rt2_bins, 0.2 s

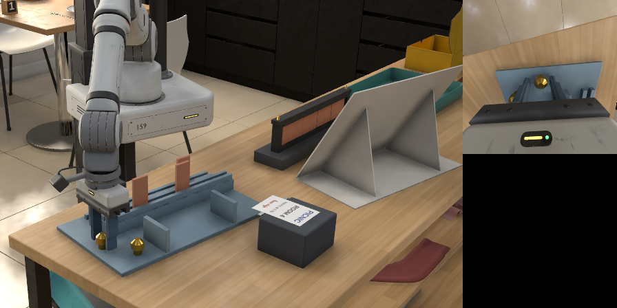R 624 -370 32, -1 0 -100, -99 -15 1, 40. Base. Camera 1706 -864 732, -74 54 -40, 58 82 4

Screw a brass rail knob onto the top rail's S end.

0 127 128 128 128 128 128 255 128 128 128
